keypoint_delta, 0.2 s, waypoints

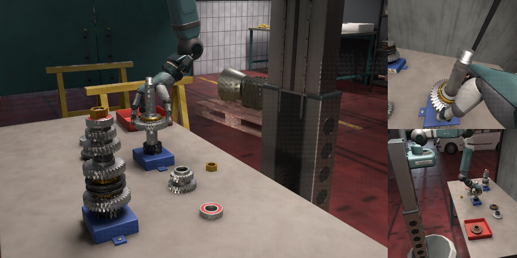R -122 296 984, 2 91 -42, -100 0 -3, 57, tips 14 -2 124, 14 95 126, 6 45 63. Base. Camera 1201, 0 31 95, 100 2 0

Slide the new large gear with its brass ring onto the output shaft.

R500525501484500500515500501t504544495i503458497m500500500 B500500500
